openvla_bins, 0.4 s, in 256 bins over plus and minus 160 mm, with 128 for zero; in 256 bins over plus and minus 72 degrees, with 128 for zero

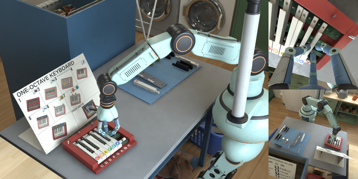R -120 190 1582, -3 83 55, 68 -39 63, 18, tips 0 -17 147, 14 8 147, -15 8 147. Base. Camera 1140, 1 -81 -59

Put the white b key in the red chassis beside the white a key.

128 120 123 128 128 128 33 128 128 128 128 128 128 128 128 128 128 128 128
